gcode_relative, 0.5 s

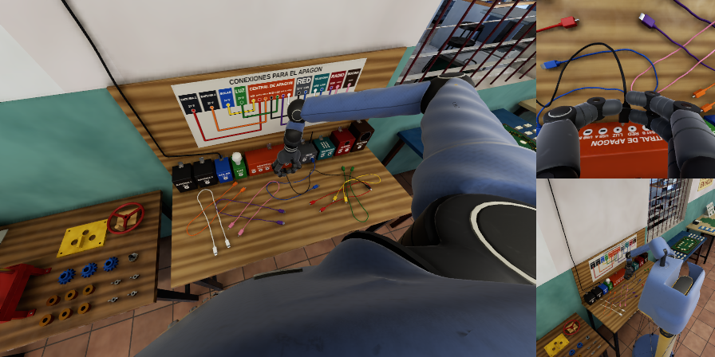R 639 -314 125, 0 7 -100, 16 99 7, 6, tips 0 -16 158, 15 9 160, -15 15 160. Base. Head -20 54. Camera 125 -33 885, 55 -20 -81, -34 -94 0

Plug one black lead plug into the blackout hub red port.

G91 G1 X62.8 Y15.6 Z-78.8 A1.6 B-0.4 C7.2 S0.0
